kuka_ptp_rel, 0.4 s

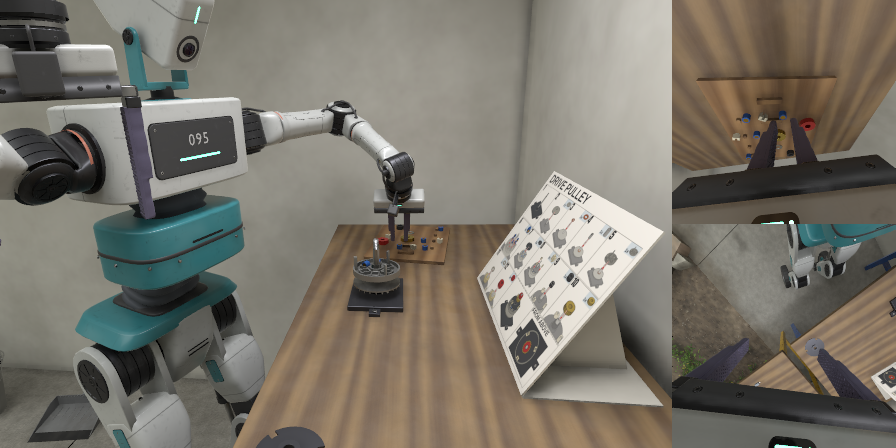R joints 143 71 -105 113 -58 115 -106, 320 -339 1160, 0 1 -100, 44 90 1, 128. L joints 103 73 -122 110 -110 97 -31, 346 510 873, -19 49 -85, -94 -35 0, 25. Torso joints 363. Camera 765 -570 1273, -48 83 -30, 87 49 -5

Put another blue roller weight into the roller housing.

R: PTP_REL {A1 -0.05, A2 0.07, A3 -0.03, A4 0.16, A5 -0.05, A6 -0.10, A7 0.05}
L: PTP_REL {A1 -0.83, A2 0.15, A3 0.60, A4 0.02, A5 -0.60, A6 0.17, A7 -0.25}
SET_torso({t1 0.9})
